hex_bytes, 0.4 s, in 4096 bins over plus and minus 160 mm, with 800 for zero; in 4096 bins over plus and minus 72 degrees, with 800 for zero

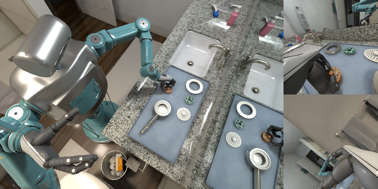R -147 325 61, 89 -9 45, 45 2 -89, 96, tips 15 -12 123, 21 106 124, 4 106 125. L 158 853 455, 24 90 -37, -89 5 -46, 16, tips 17 -25 107, 17 -69 107, 6 -43 75. Base. Camera 879, -3 90 44, 100 3 0

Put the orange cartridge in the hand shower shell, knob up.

8008008008008008000008008008008008008008008008007D780184A800800800D58800800800800800800800800800800800800
